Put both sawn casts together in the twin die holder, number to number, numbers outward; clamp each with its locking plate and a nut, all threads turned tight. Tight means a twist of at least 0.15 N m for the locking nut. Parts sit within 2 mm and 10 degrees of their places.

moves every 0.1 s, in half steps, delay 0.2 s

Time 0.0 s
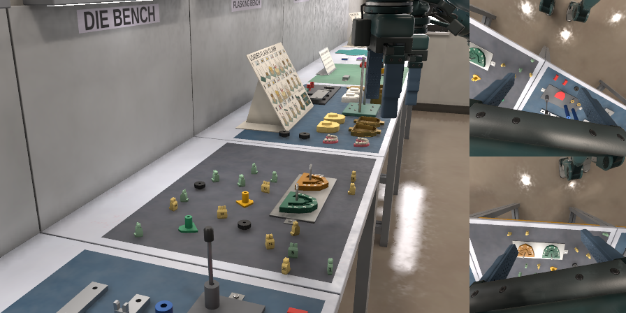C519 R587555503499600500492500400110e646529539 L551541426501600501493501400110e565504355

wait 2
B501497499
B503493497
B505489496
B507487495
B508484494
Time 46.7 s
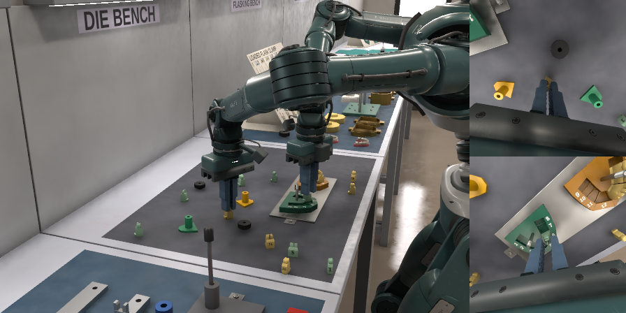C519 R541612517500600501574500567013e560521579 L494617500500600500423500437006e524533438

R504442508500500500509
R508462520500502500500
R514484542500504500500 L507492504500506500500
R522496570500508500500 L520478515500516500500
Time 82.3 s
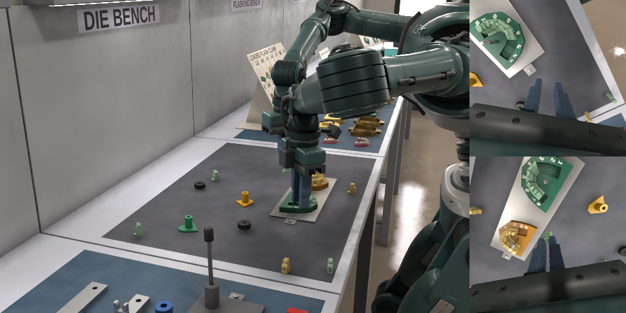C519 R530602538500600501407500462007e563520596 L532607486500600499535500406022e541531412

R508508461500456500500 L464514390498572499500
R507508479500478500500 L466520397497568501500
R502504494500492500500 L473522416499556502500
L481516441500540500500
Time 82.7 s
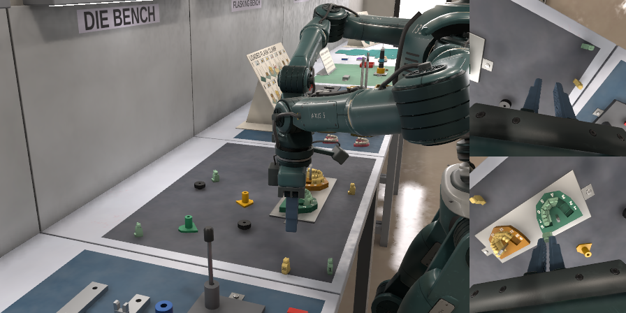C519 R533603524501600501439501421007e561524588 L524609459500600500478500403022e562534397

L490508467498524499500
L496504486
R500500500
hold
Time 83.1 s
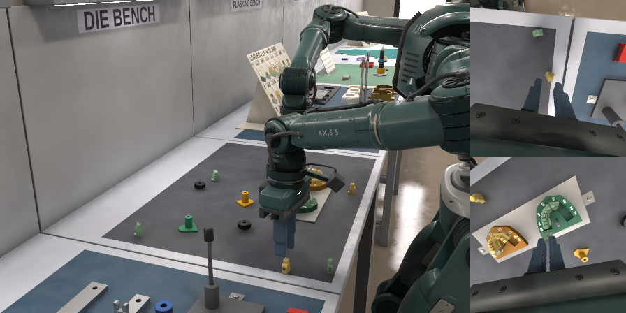C519 R533604523501600501442501419007e561524587 L520612445500600500449500414022e570536394

hold
hold
R498508499 L499506502
R497518501 L499512502
R499526502499500502500e499508497 L500516500
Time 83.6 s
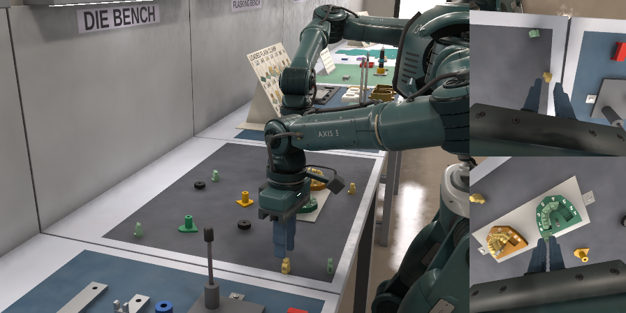C519 R533604523501600501442501419007e561524587 L520612444500600499449499414022e570536394

R500526500e499510497 L500516500
R503522499e499510497 L500514500
R503518497e499510497 L500510500500500500478
R501512498e498504493
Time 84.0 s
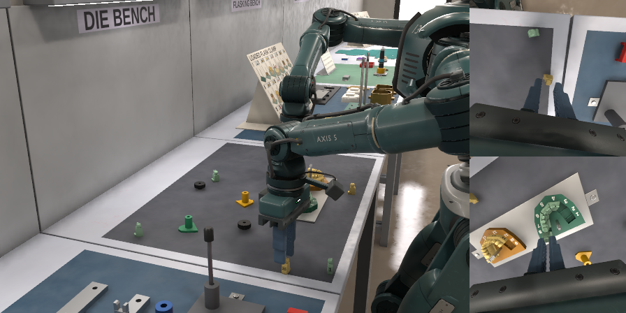C519 R533608524500600501442501419007e560526586 L520615445500600499449499414022e569536394

R500510500 L500502500
R500508500
R500506500
R500506500
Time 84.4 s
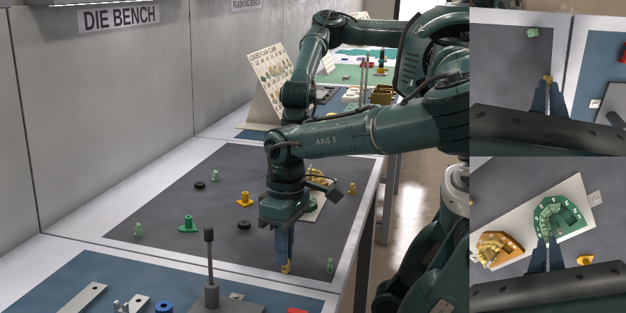C519 R533611523500600501442501419007e560527586 L520617445500600499449499414008e568536394

hold
hold
hold
R500500500500500500510
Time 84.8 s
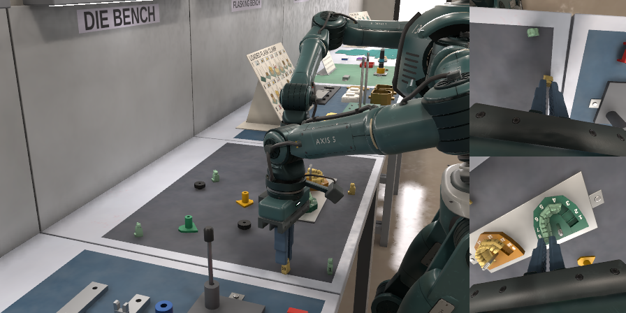C519 R533612523500600501442501419007e560528585 L520617445500600499449499414007e568536394

R500500500500500500506
hold
hold
L501492509
L507478525500498500500
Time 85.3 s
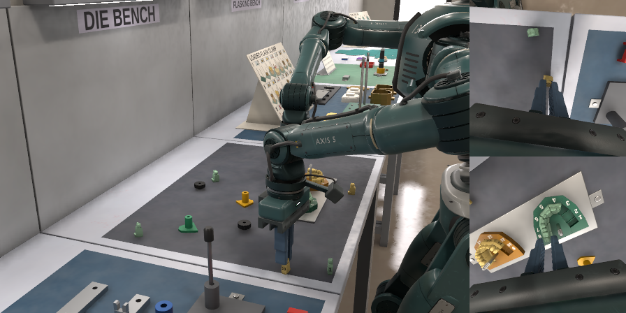C519 R533612523500600501442501419013e560528585 L520617445500600499449499414007e568536394

R500492500 L514456555500494500500
R500480500 L522434589502488501500
R504460508500496500500 L529432612500486500500
R512440523500488500500e503482511 L532452624500484500500e402466557
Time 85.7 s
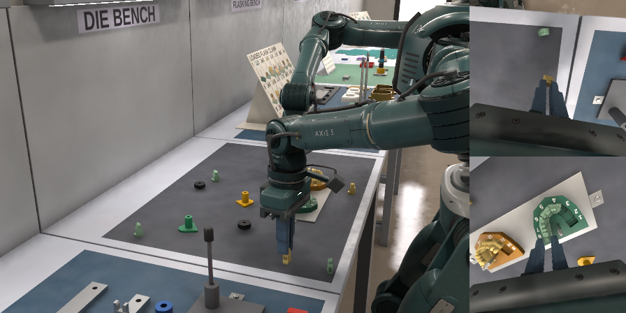C519 R533612523500600501442501419013e560528585 L522612450500600499450499413007e566535395

R524442550498474499509e519458559 L534474631501482498500e388458580
R539462582498456499500 L531488632500482500500e385460602
R550482604500444500500 L537498634501482498500e390472618
R558496613501436498500 L535502633503482499500e406480629
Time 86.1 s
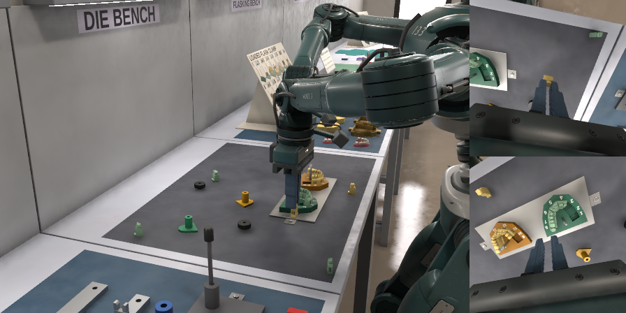C519 R536602528500600501450501414014e562522592 L527601476499600499460499408007e548529406

R559498618501434498500 L533502632503482499500
R560502620500434500500 L533502632502482501500
R558502620500434500500 L532504634502482501500
R558506620501434498500e594498593 L533508632503484499500e467504647
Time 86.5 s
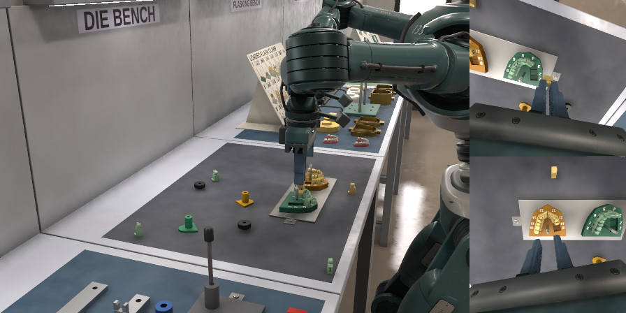C519 R547599551500600501491501400022e572517615 L534601504500600499472499404007e527525433

R553512610503438499500e594498581 L530512621503484499500
R546516593502448501500 L526514603502486501500
R534516564500464500500 L517512571502490501500
R517510533501480498500 L507508538
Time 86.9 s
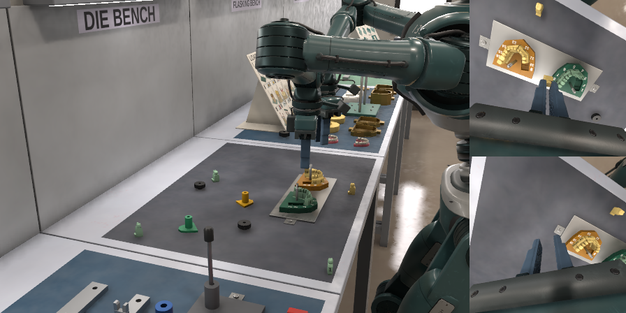C519 R558600575499600500537500407022e591517635 L540602531501600500484500401007e519525463

R506506513 L500506513
L499504502500500500500
hold
hold
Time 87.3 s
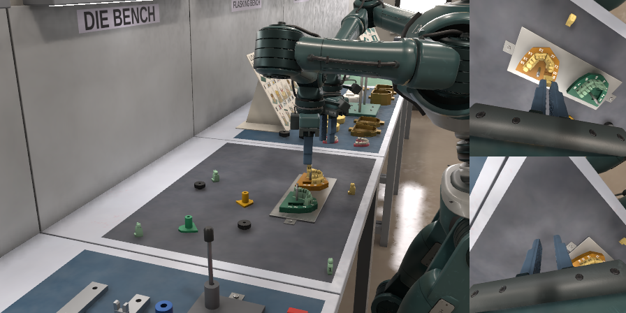C519 R563603584500600500553500415022e600519641 L543604541500600500488500401007e519528474

L499508497
L497518497499500497500
L499526497
L500526500
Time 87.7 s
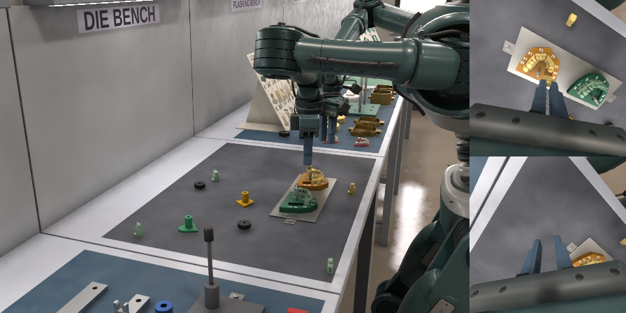C519 R563603584500600501553500415022e600519641 L543605541500600500488500401007e519528474

L502524501
L502518501
L503512499
L503510499
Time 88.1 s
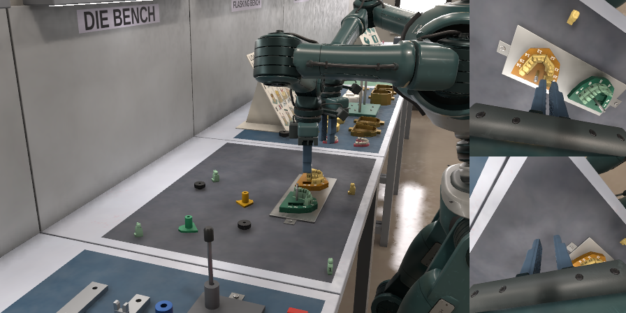C519 R563603584500600501553500415022e600519641 L543610541501600499488500401007e519531475

L500508500
L500506500
L500504500
L500504500
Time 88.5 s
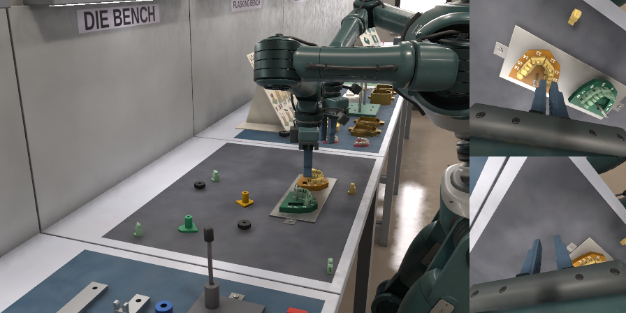C519 R563603584500600501553500415022e600519641 L543612541501600499488500401007e519533475

hold
hold
hold
L500500500500500500510
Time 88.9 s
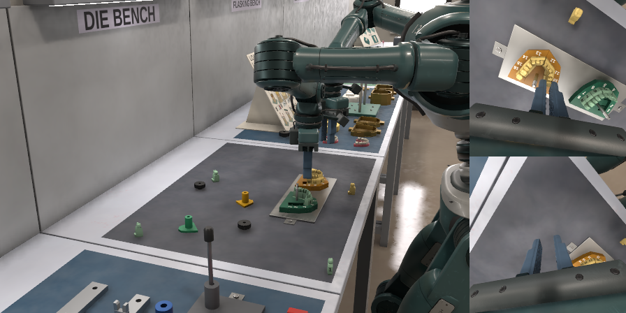C519 R563603584500600501553500415022e600519641 L543613541501600499488500401007e519533475

L500500500500500500506
hold
hold
hold
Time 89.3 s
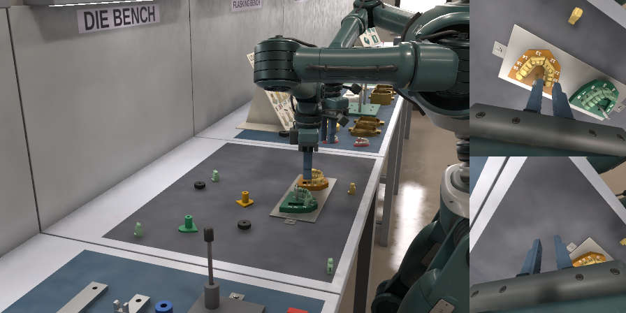C519 R563603584500600501553500415022e600519641 L543613541501600499488500401013e519533475

hold
L500494500
L500480500
R500496500500498500500 L500466500e501472498
R499490496 L500456500e501466496
R500486485500494500500 L500462500e501476496
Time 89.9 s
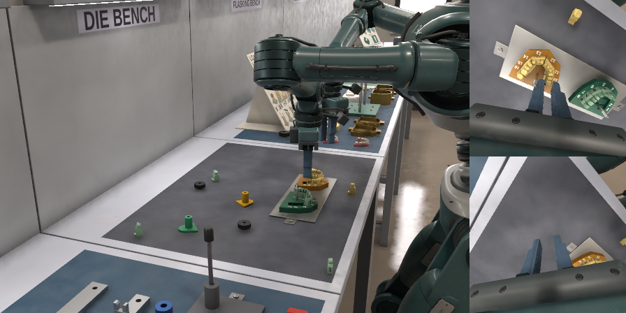C519 R563603584500600501553500415022e600519641 L543612541501600500488500401013e519532475

R504488468500488500500 L498480499e500490494
R508492450500482500500 L486494491500504500500e499496485
R508498435500476500500 L465500478500510500500
R509498425500472500500 L435500460500518500500
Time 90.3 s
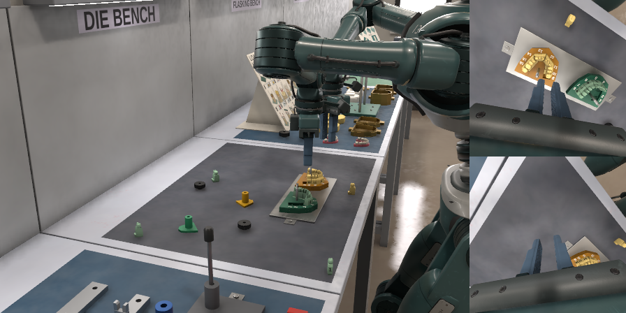C519 R563601581500600501557501418022e598517640 L543604541501600500488500401013e519527474

R511500421500470500500 L407500443500528500500
R511500421500470500500e439498449 L390500431499534502509
R510500423500472500500e441494441 L383500427499536502500
R510502423498472499500e444498438 L381500426500536500500
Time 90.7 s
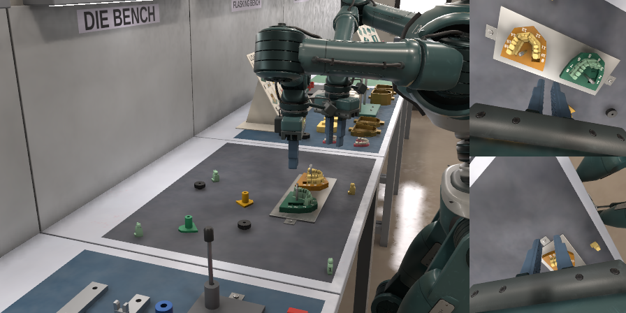C519 R565600568500600501569501428022e587517631 L533604535501600499479500402013e519527463

R510504423498472499500 L381500426500536500500
R510512423498470499500 L380500428499536502500
R511524426500470500500 L382504428499536502500
R509536432499474502500 L380508428502538501500e508506475
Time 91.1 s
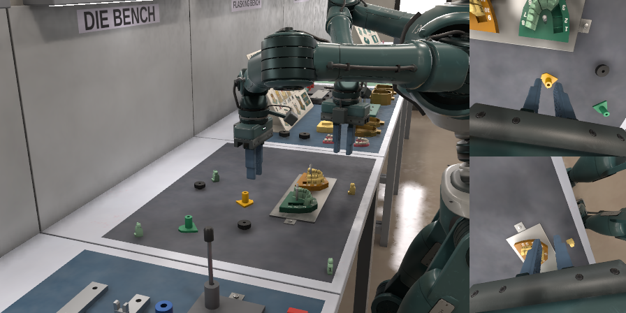C519 R568601550500600501584501446022e575517618 L506604517501600499452500412022e521528447

R508542442499478502500 L381514426502538501500
R505538459500484500500 L380516428499536502500
R503528478 L382522428499536502500
R501516492498498499500 L389522433499536502500
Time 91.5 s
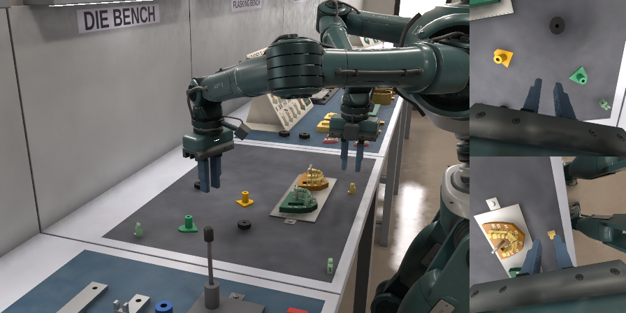C519 R570606537499600501592501462022e566523603 L484606503501600500433501426022e522530442

R500506500 L401520441499532502500
L415516452499528502500
L434512464499520502500
L455510477499514502500
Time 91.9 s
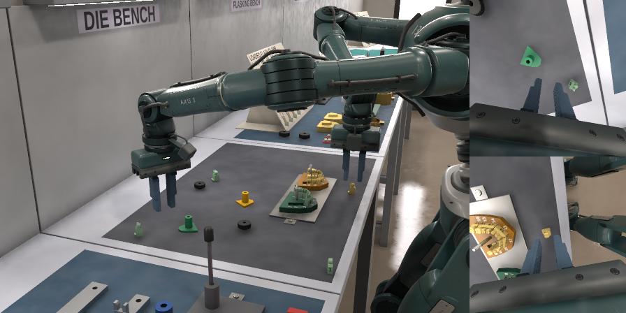C519 R570611533500600501594501467022e564525600 L459610485501600500416501446022e521537448

L478506491
L492502499500504500500
hold
hold
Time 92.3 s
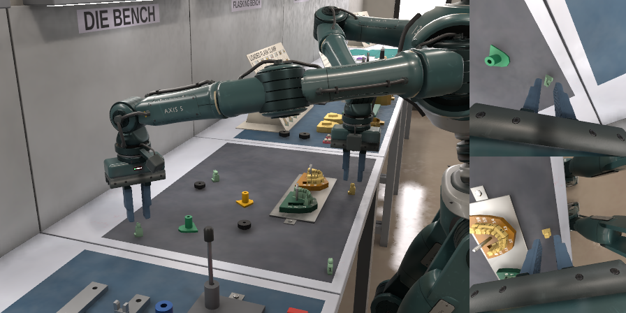C519 R570611533500600501594501467022e564526600 L449612479501600500410501455022e519542458

R500506500 L500506500
R498512499 L501512498
R498518499 L500518500
R500518500 L500518500
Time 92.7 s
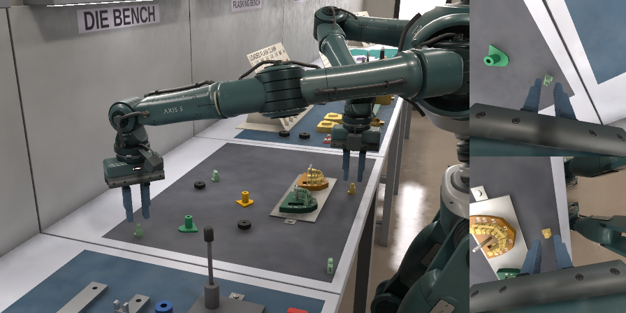C519 R570612533499600501594501467022e564526600 L449613479501600500410501456022e519542460

R500516500 L499516502
R500510500 L500510500
hold
L500502500
